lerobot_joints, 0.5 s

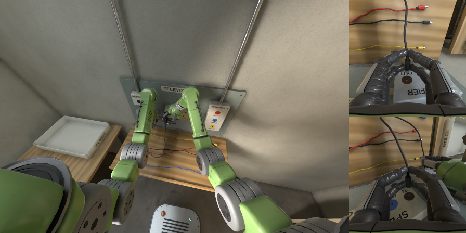R joints -23 38 10 72 78 -133 -4, 577 137 254, 0 50 -86, 5 86 50, 0, tips 19 -7 146, 18 8 147, -18 12 145, -18 -11 145. L joints 3 15 43 54 111 148 21, 582 261 184, -1 14 -99, 3 99 14, 0, tips 19 6 147, 18 -8 148, -18 -12 146, -18 11 146. Torso joints 832. Base. Head 9 48. Camera 113 14 827, 66 11 -75, 16 -99 0
{"right_j1.pos": -22.7, "right_j2.pos": 38.1, "right_j3.pos": 10.3, "right_j4.pos": 71.6, "right_j5.pos": 78.1, "right_j6.pos": -133.4, "right_j7.pos": -4.0, "right_grip.pos": 0, "right_thumb_x.pos": 18.9, "right_thumb_y.pos": -7.0, "right_thumb_z.pos": 146.2, "right_index_x.pos": 18.4, "right_index_y.pos": 7.9, "right_index_z.pos": 147.4, "right_middle_x.pos": -18.4, "right_middle_y.pos": 12.3, "right_middle_z.pos": 145.4, "right_ring_x.pos": -18.4, "right_ring_y.pos": -11.0, "right_ring_z.pos": 145.3, "left_j1.pos": 3.2, "left_j2.pos": 15.5, "left_j3.pos": 43.2, "left_j4.pos": 54.2, "left_j5.pos": 111.0, "left_j6.pos": 148.2, "left_j7.pos": 21.4, "left_grip.pos": 0, "left_thumb_x.pos": 18.5, "left_thumb_y.pos": 6.2, "left_thumb_z.pos": 146.8, "left_index_x.pos": 18.4, "left_index_y.pos": -8.1, "left_index_z.pos": 147.6, "left_middle_x.pos": -18.4, "left_middle_y.pos": -12.2, "left_middle_z.pos": 145.9, "left_ring_x.pos": -18.4, "left_ring_y.pos": 11.4, "left_ring_z.pos": 145.9, "t1.pos": 832.0, "forward.pos": 0.0, "left.pos": 0.0, "turn_left.pos": 0.0, "pan.pos": 9.1, "tilt.pos": 48.1}

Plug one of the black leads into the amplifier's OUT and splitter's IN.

{"right_j1.pos": -21.9, "right_j2.pos": 42.8, "right_j3.pos": 7.7, "right_j4.pos": 66.6, "right_j5.pos": 75.4, "right_j6.pos": -129.5, "right_j7.pos": -8.7, "right_grip.pos": 0, "right_thumb_x.pos": 18.4, "right_thumb_y.pos": 28.3, "right_thumb_z.pos": 120.3, "right_index_x.pos": 18.4, "right_index_y.pos": -41.1, "right_index_z.pos": 104.5, "right_middle_x.pos": -18.4, "right_middle_y.pos": -33.3, "right_middle_z.pos": 109.8, "right_ring_x.pos": -18.4, "right_ring_y.pos": 34.0, "right_ring_z.pos": 110.6, "left_j1.pos": 2.7, "left_j2.pos": 22.5, "left_j3.pos": 37.2, "left_j4.pos": 51.4, "left_j5.pos": 113.6, "left_j6.pos": 144.5, "left_j7.pos": 24.9, "left_grip.pos": 0, "left_thumb_x.pos": 18.4, "left_thumb_y.pos": -29.6, "left_thumb_z.pos": 120.0, "left_index_x.pos": 18.4, "left_index_y.pos": 41.5, "left_index_z.pos": 104.1, "left_middle_x.pos": -18.4, "left_middle_y.pos": 34.2, "left_middle_z.pos": 108.6, "left_ring_x.pos": -18.4, "left_ring_y.pos": -35.4, "left_ring_z.pos": 108.5, "t1.pos": 832.0, "forward.pos": 0.0, "left.pos": 0.0, "turn_left.pos": 0.0, "pan.pos": 9.2, "tilt.pos": 47.9}
